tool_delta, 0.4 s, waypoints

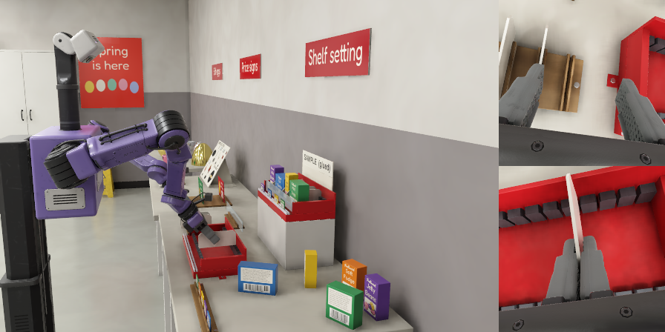R -121 535 1543, 63 76 15, 23 0 -97, 7. L -241 514 1888, 67 75 -1, 21 -19 -96, 75. Base. Camera 628, 0 18 98, 100 0 0

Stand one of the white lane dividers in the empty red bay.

R499500500500500500493 L502459502518502513500 B500500500
